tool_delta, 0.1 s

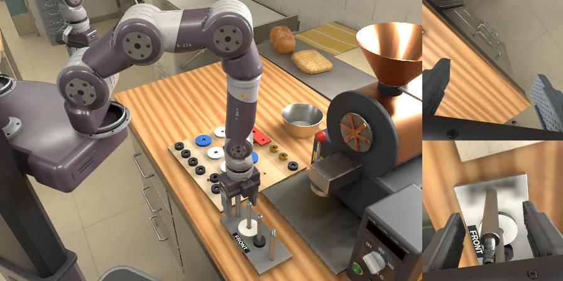R 27 770 665, -1 100 0, 88 1 47, 68. L -418 531 1055, 0 100 0, -90 0 44, 94. Base. Camera 847, -4 63 78, 100 7 0

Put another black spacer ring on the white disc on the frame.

R554501502500501500479 L499500500500500500500 B500500500
